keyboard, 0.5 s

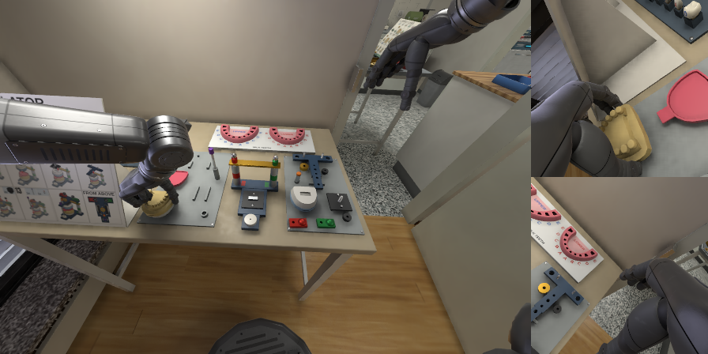R 265 141 395, 0 100 0, -20 0 98, 96, tips 15 -12 123, 21 106 124, 4 106 125, -13 107 122, -28 104 102. L -265 384 275, 0 100 0, 100 0 -3, 69, tips 15 -5 124, 23 -89 125, 6 -89 125, -10 -41 57, -21 -40 52. Base. Camera 1248, 3 72 69, 100 -4 0

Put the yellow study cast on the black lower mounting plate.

L> d84 r26 w10 x15 ring -1 -1 -1
